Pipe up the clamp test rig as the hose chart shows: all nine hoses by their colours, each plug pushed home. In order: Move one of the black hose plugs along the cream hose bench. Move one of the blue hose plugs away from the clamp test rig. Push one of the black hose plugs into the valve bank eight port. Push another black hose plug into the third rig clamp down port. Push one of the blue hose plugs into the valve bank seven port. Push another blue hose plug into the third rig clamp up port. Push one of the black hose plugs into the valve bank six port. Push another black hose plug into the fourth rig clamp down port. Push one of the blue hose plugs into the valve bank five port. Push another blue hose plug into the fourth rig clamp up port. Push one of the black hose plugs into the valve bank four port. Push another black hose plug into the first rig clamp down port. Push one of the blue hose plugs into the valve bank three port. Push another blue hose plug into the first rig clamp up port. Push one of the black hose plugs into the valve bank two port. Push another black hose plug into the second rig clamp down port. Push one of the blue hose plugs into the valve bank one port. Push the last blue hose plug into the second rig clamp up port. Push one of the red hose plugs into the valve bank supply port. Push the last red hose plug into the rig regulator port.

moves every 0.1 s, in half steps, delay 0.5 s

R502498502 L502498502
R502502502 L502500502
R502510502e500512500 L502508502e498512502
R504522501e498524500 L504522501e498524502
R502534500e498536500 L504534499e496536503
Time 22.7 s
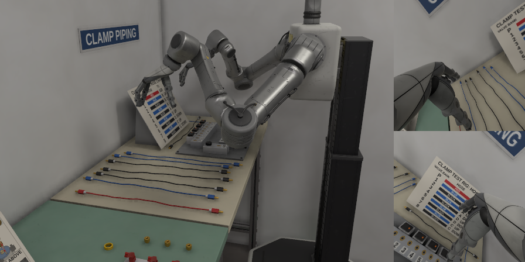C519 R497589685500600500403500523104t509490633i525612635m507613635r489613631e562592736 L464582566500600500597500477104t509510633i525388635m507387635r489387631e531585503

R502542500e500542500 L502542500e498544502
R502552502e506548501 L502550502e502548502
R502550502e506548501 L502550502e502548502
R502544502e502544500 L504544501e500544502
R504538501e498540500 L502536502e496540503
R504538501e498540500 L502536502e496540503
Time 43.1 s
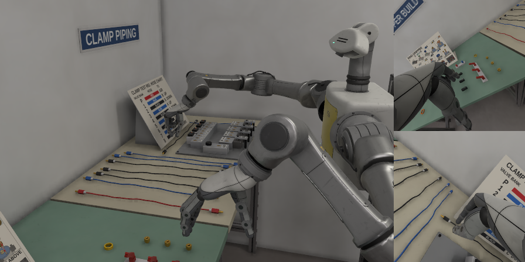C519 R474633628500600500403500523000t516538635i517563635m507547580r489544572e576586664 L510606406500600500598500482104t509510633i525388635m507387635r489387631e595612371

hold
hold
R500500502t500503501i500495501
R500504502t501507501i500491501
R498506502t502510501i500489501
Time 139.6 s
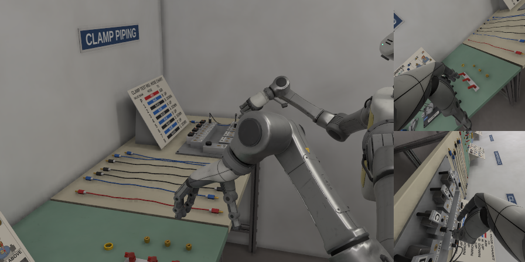C519 R558623676441569542439495421012t515531634i517571635m507547580r489543571e662628637 L506606417500600500589500455104t509510633i525388635m507387635r489387631e577612359

R585510558495506472500
R578532553498506474500e519472507
R565558546498504478500
R551580536497504484500
R541594527498504486500
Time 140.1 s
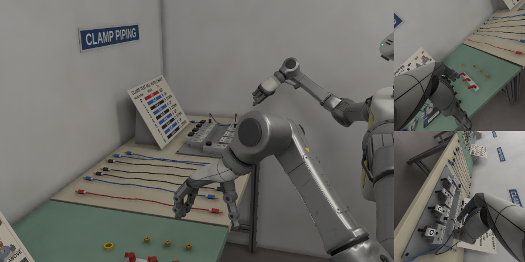C519 R578613688456580541436504423012t515531634i517571635m507547580r489543571e669612644 L506606417500600500589500455104t509510633i525388635m507387635r489387631e577612359

R536598522500502488500
R532590519500502490500
R527578518499502492500
R520560513499502492500
R516544509
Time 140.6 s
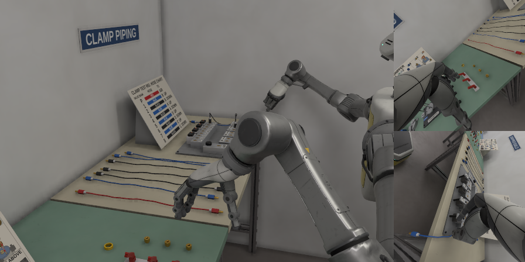C519 R595630699472588539435513425012t515531634i517571635m507547580r489543571e675611644 L506606417500600500589500455104t509510633i525388635m507387635r489387631e577612359

R511524504
hold
hold
hold
hold
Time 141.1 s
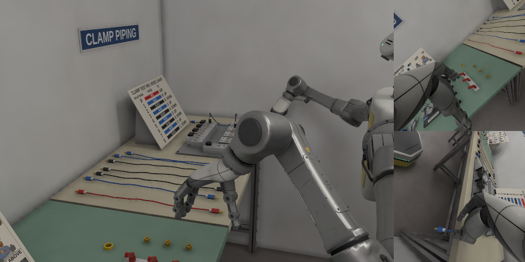C519 R601650704479590539435517426012t515531634i517571635m507547580r489543571e676616642 L506606417500600500589500455104t509510633i525388635m507387635r489387631e577612359

R504516497502500498500e495512497
R506534497504500497500
R508548497506502499500
R506552497506502499500
R499548504506502499500
R490540514
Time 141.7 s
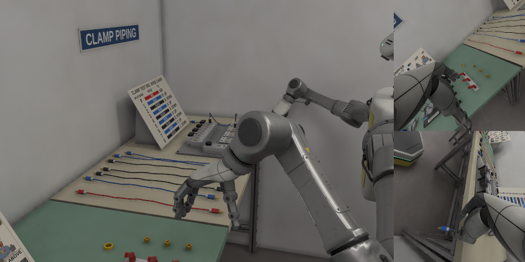C519 R602651704479590539435517426012t515531634i517571635m507547580r489543571e676617641 L506606417500600500589500455104t509510633i525388635m507387635r489387631e577612359

R485526517502500500500
R485512517502500500500
R490502510
R496498503
R500498500
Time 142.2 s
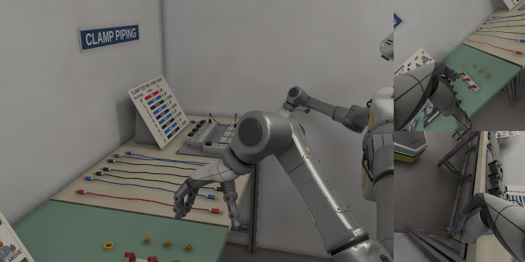C519 R602664705481588543435522427012t515531634i517571635m507547580r489543571e676622639 L506606417500600500589500455104t509510633i525388635m507387635r489387631e577612359

hold
hold
R500500498t500501500
Rt501504500i500496500
hold
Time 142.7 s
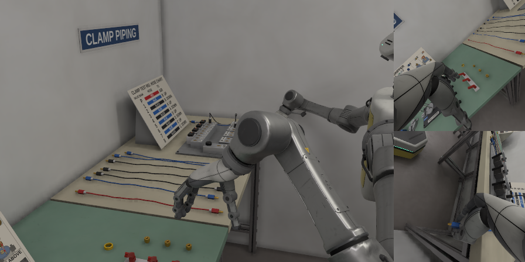C519 R599667708482588544435522428012t515531634i517571635m507547580r489543571e672622640 L506606417500600500589500455104t509510633i525388635m507387635r489387631e577612359

Rt501504500i500496500
Rt501504500i500496500
Ri500496500
Rt500503500i500496500
Rt500504500i500495500
Rt501506498i501494498
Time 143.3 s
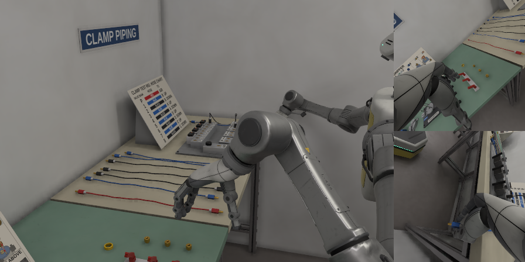C519 R599667708481588544435522428007t516534634i517568635m507547580r489543571e672622640 L506606417500600500589500455104t509510633i525388635m507387635r489387631e577612359

Rt502520493i504481492m500500497r500501498
Rt503526489i505475488r500500497
Rt503525489m500500496r500500497
R500496500t503526489m500500497r500500497
R500476498498504502500t502520493i503482493m500500497r500500497
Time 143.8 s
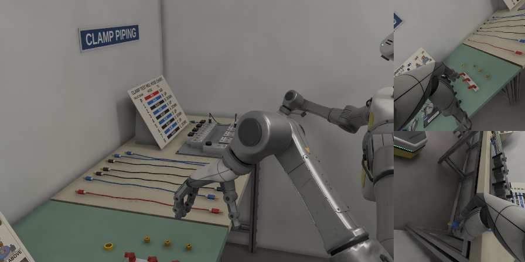C519 R599667708481588544435522428002t516537635i517564636m507547580r489543571e672622640 L506606417500600500589500455104t509510633i525388635m507387635r489387631e577612359

R497446494499508506500t501516495i502485495m500500497r500500497
R495418493497512509500t502520493i503482493m500500497r500501497
R492402491496514511500t502516494i503484494m500500497r500501497e509480507
R490394490496516511500t501518493i503483493m500500497r500501497e506476509
R490390490496516511500t502521491i504479491m500500497r500501497e506472509
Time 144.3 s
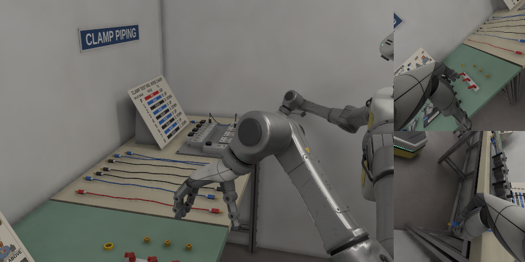C519 R599667708481588544434522428000t517539634i517562635m507548576r489543567e672622640 L506606417500600500589500455104t509510633i525388635m507387635r489387631e577612359

R490386492496516511500t503525489i505476489m500500497
R490386492496516511500t503529487i505473487m500501497r500501499
R490386490496516513500t502523491i504478490r500502499
R492388487496516513500t501516495i503485494m500501498
R494388487498514511500t501515495m500500499e494458511
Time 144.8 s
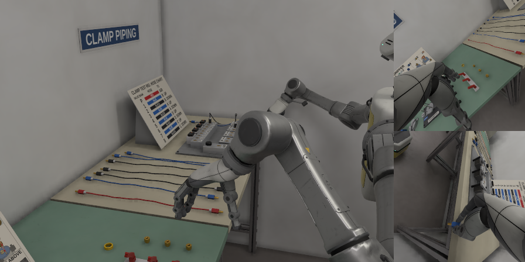C519 R596643706480587544424515436000t517539634i517562635m507548571r489545562e676615642 L506606417500600500589500455104t509510633i525388635m507387635r489387631e577612359

R498386486500510510500t502516495i496485494e493458509
R503388481501506508500t502517494i500485494e493456509
R508390478503504506500e497450509
R510388476505504505500e501448506
R512388474507502505500e497444507
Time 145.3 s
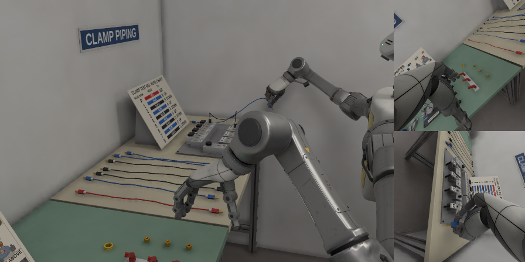C519 R594614704477587544415504448000t517539634i522562635m507549567r489547560e676605645 L506606417500600500589500455104t509510633i525388635m507387635r489387631e577612359

R514390473507500505500e495446505
R514390473507498505500e493442505
R514390473507500505500e490442502
R516392473507500503500t503518494i503484494m500500501
R510412464507502505500t502516494i502485494
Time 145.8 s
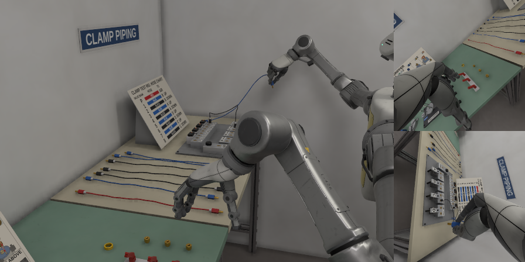C519 R594587700475585547412501452001t517539634i518562635m507549567r489547560e676594647 L506606417500600500589500455104t509510633i525388635m507387635r489387631e577612359

R504444453507504505500t503518494i502483494
R496506454507506503500t503518493i502483493
R487566462504506501500t503518494e526562499
R482602469500506502500t503521491i503479491e524586498 Le498496500
R483608471498506502500t504525489i504476489e521586494
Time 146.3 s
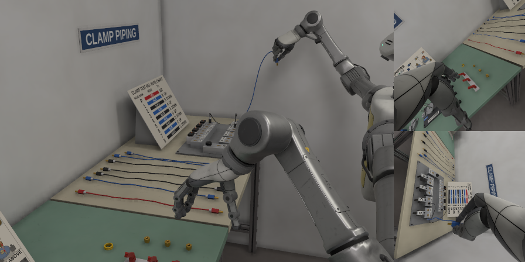C519 R597556692472580553412501453000t517539634i519562635m507549567r489547560e675576647 L506606417500600500589500455104t509510633i525388635m507387635r489387631e577612359

R484606468498508500500t504529487i505473487e523580490
R484604466500508500500t504532485i506470484e520578486
R484604466500506500500t505534483i507466482e517578483
R484608468500506500500t505534483
R478604469500506500500t505534483
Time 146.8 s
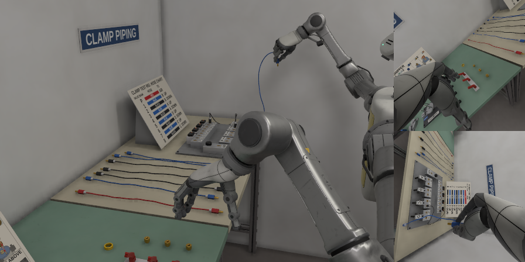C519 R594567682473577558409500458000t517539634i517562635m507549568r489547560e681590646 L506606417500600500589500455104t509510633i525388635m507387635r489387631e577612359

R473602472500506500500t505534483
R455592484500506502500t505534483
R433576498502504502500t505534483
R413548513t505534483
R401524525502500502500t505534483
